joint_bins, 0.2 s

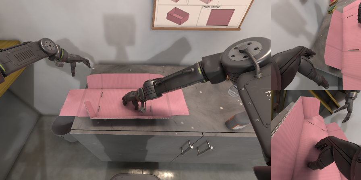R joints 95 14 -133 97 53 -15 50, 470 34 815, 0 0 -100, 44 90 -1, 52, tips 12 12 105, 17 77 106, 4 77 105, -10 81 102, -23 81 89. L joints 87 48 -103 60 123 -46 -46, 637 317 910, -1 -1 -100, -73 69 0, 81, tips 13 11 103, 18 -89 104, 3 -90 105, -10 -90 102, -23 -88 86. Torso joints 719. Base. Head 2 51. Camera 126 3 1383, 63 2 -78, 3 -100 0

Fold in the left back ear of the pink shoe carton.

128 128 128 128 128 128 128 216 128 128 128 128 128 128 128 128 128 128 128 128 128 128 128 111 122 135 116 131 135 115 254 128 128 128 128 128 128 128 128 128 128 128 128 128 128 128 128 128 128 128 128 128
